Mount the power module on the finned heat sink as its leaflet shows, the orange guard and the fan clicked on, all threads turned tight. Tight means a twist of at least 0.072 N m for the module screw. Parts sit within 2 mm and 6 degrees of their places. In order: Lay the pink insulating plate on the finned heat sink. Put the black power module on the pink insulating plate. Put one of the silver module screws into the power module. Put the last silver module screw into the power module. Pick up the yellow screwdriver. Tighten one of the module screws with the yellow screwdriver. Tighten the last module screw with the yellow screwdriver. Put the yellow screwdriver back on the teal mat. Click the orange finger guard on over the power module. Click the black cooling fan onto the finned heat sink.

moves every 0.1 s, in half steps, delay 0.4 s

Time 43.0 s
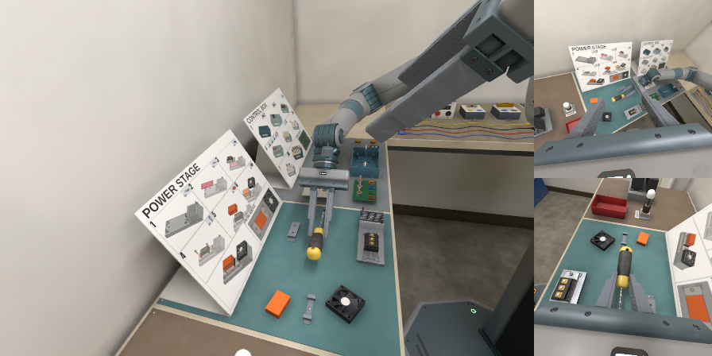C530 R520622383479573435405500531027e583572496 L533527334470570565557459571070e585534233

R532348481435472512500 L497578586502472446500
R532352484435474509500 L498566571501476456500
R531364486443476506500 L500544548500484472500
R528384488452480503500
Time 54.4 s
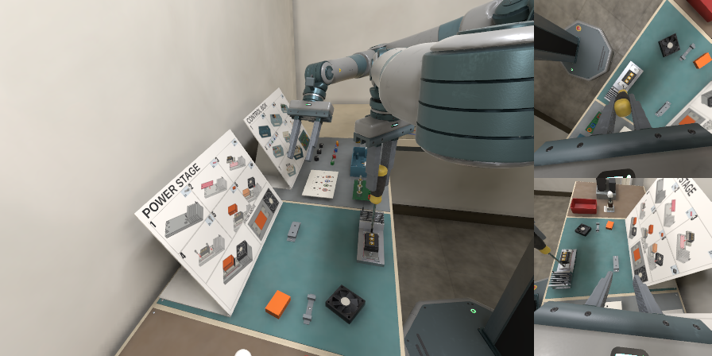C530 R514594435468577444413500550048e602545526 L557594392500600500410500456029e544517308

L503492497500366500500
L503496497500350500500
L503498497500344500500
R503498497 L501498499500342500500e500508503
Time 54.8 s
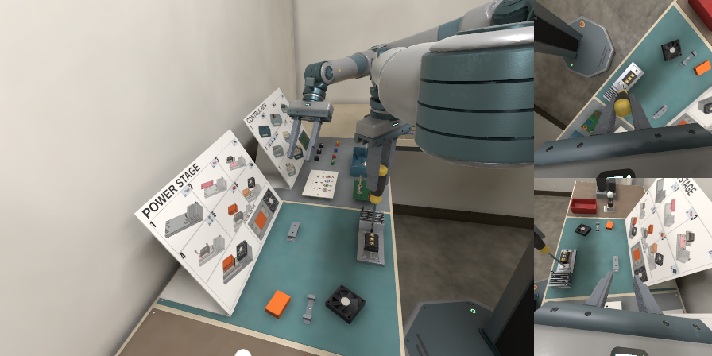C530 R514594435468577444413500550048e602545526 L557594391500600500418500443029e544517308

L501498499500342500500
L501498499500342500500
L503498497500342500500
L503498497500342500500
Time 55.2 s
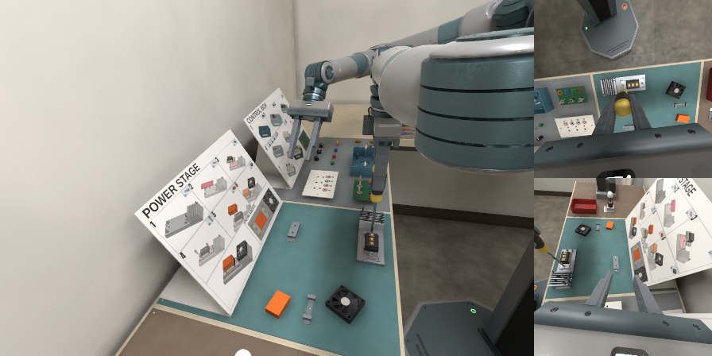C530 R514594435468577444413500550048e602545526 L557593391500600500481500402029e544518308

L503498497500342500500
L503498497501340501500
L504498499501340501500e500508497
L504498499501340501500
